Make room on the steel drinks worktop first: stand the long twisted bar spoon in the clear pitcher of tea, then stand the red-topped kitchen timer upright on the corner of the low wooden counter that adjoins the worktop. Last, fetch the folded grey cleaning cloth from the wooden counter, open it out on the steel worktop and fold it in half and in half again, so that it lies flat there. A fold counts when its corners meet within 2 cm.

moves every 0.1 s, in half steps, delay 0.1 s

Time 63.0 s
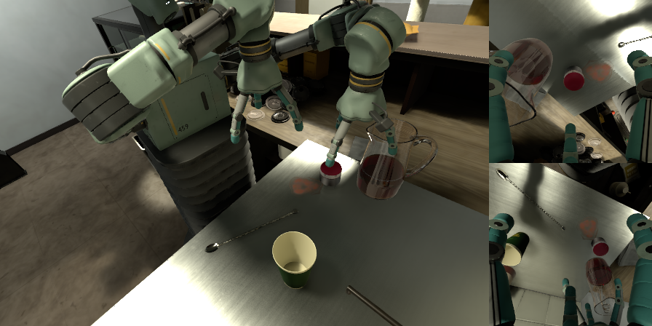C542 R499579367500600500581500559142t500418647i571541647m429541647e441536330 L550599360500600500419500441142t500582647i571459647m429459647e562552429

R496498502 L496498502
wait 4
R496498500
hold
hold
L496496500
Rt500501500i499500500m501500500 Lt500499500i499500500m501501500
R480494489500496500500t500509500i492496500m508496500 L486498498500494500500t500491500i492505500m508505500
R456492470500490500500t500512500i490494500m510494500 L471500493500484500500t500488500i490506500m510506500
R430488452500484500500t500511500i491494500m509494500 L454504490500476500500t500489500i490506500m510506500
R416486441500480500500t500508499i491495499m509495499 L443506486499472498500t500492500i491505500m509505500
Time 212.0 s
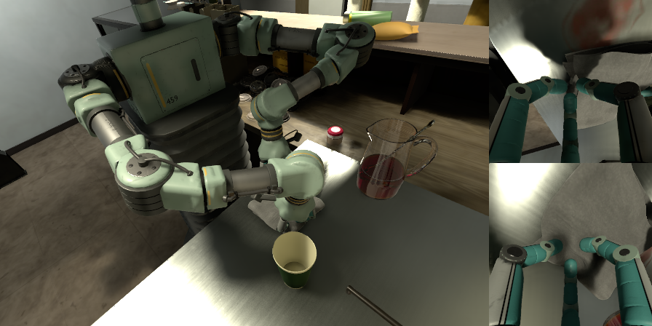C542 R509642343492597524565487575025t500480645i519511646m483510645e445570321 L504640376501598479587489453011t500516643i511493642m490494642e562563420

L498516496t500503504i504498505m495498505
L497512497t500498502m500501502
L497506497
L497500497t500494500i495503500m505502500
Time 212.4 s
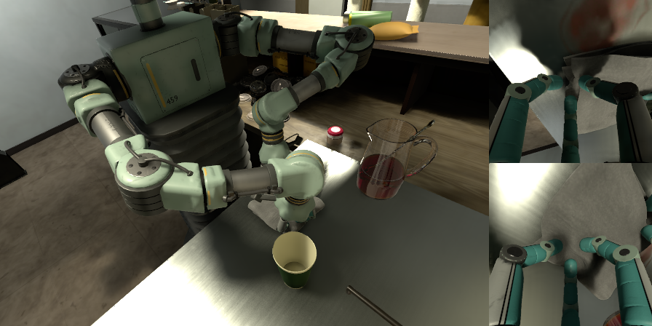C542 R509642343492597524565487575025t500480645i519511646m483510645e445570321 L504643375500598479587490452022t500520647i516491647m484491647e562565420

L497498497t500494500i495503500m505502500
L497498497t500494500i495503500m505502500
L497498497t500494500i495503500m505503500
L497498497t500494499i495503499m505503499
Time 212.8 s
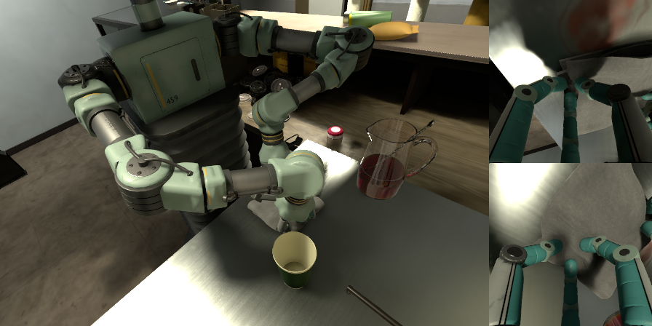C542 R509642343492597524565487575025t500480645i519511646m483510645e445570321 L504643375501598479587489452011t500514647i511494647m488493647e562565419

L498498496t500493499i494503499m505503499
L498498496t500493499i494503499m505503499
L498498496t500496499i494504499m505503500
L497498497t500499499i497503498m505504499
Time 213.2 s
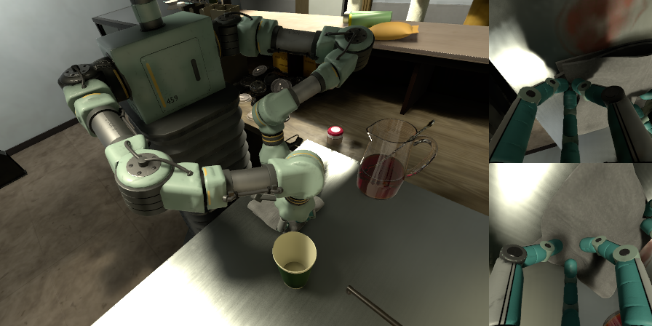C542 R509642343492597524565487575025t500480645i519511646m483510646e445570321 L504643374501598479587489452006t500510648i509494649m491494648e562565419

L497498497m506505499
L497498497t500487494i484510490m515509491
Lt500476486i472516479m526515479
Lt500469479i464520468m534519467
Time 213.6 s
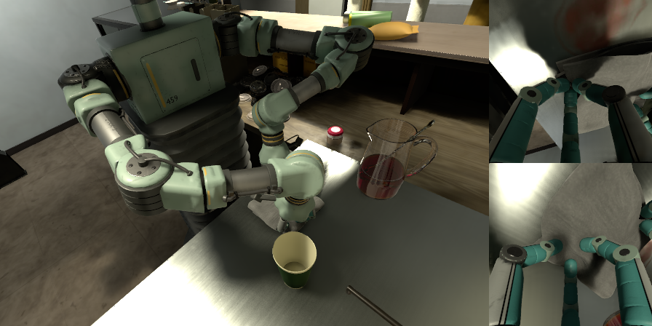C542 R509642343492597524565487575025t500480645i519511646m483510646e445570321 L504642374500598479587489452002t500510647i508495648m492495648e562565419

hold
Lt500472481m533519469
hold
hold
